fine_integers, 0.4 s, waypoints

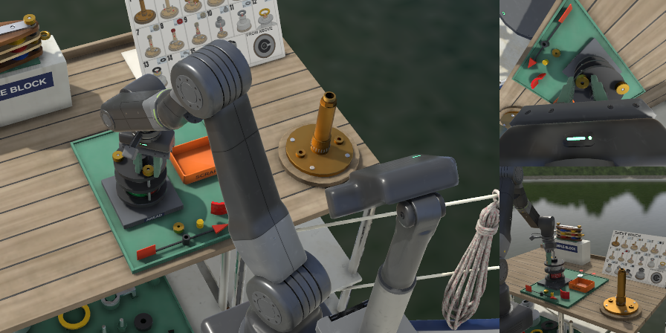R 527 88 165, 0 1 -100, 64 77 0, 31. Base. Camera -601 515 1580, 56 -34 -76, -46 -89 6
52657,8783,16462,-10737,-29518,-85,3138,0,0,0

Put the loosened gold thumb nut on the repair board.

52597,8795,16475,-23379,-20999,-49,3138,-1,-10,-3
